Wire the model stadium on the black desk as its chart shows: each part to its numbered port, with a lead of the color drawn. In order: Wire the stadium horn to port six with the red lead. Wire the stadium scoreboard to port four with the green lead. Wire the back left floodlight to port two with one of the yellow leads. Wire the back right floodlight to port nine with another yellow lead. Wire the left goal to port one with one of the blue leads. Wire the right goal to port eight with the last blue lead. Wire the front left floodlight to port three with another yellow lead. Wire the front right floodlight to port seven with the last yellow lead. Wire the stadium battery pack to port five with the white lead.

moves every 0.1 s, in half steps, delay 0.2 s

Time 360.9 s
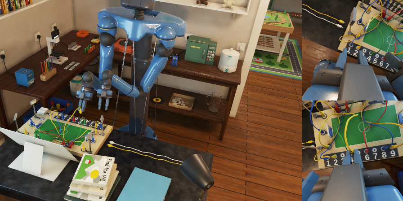C533 R412798647485585449404499528012e435796739 L447791648493583445400497509035e510790707

R542558487 L586498486501518498500
R525556486 L583496489501518496500
R514548490 L574496490499518498500
R505530494 L556498491499514498500
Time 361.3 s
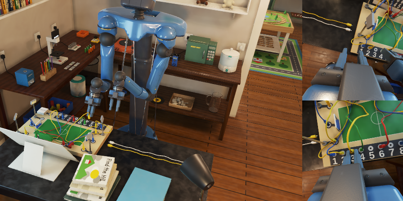C533 R422809645485585450404500528012e437797745 L466791646486584447403499523035e524795710

R500516500 L536498495499508498500
L516498499
R500502500
hold
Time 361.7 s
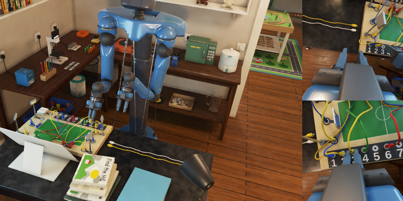C533 R423814644485585449404500528012e437797747 L475790645483584448405499530035e530796712

R500500500
hold
L500500500
hold
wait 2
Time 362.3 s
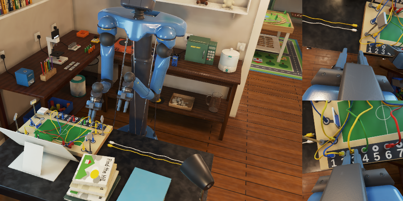C533 R423814644485585449404500528012e437797747 L475790645483584448405499530035e530796712

R500504500
R500510500
R500514500
R500514500
R500514500
R500516500
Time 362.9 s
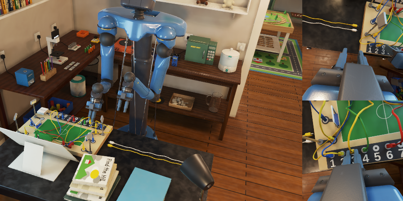C533 R423816644485585449404500528012e438797748 L475790645483584448405499530035e530796712

R500518500
R500522500
R500524500
R500526500
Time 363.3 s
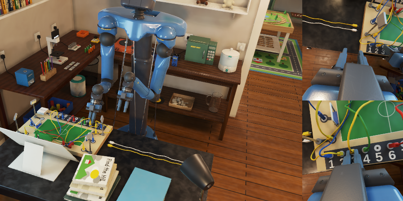C533 R423819644485584448404500528012e438797749 L475790645483584448405499530035e530796712

R500522500
hold
hold
R500514500
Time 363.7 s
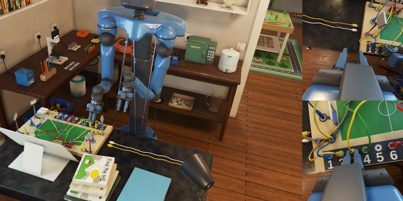C533 R423820644485584448404500528012e438797750 L475790645483584448405499530035e530796712

R500508500
R500502500
R500498500
R500496500
hold
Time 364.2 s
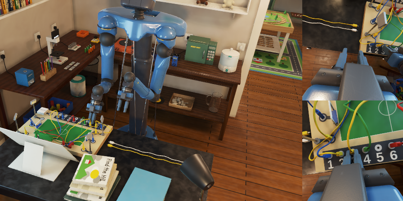C533 R423820644485585449404500528012e438797749 L475790645483584448405499530035e530796712

hold
R500498500500502500510
hold
hold
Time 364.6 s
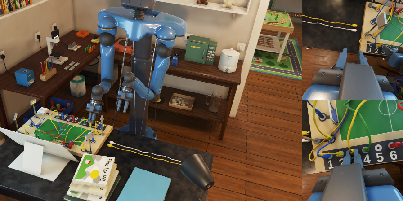C533 R423820644485585450404500528012e438797749 L475790645483584448405499530035e530796712

hold
hold
hold
R501496502
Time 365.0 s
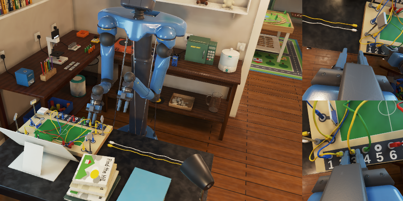C533 R423820644485585450404500529022e438797749 L475790645483584448405499530035e530796712

R502488506
R504476513
R506462519
R506452525500500500507
R502446529
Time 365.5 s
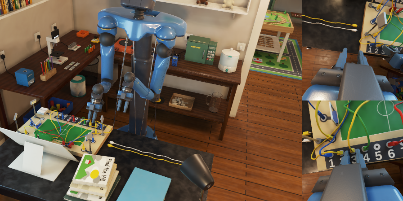C533 R423816646485585450404500529022e438797749 L475790645483584448405499530035e530796712

R497442532500500500513
R490440536
R486440538
R484442536500502500500
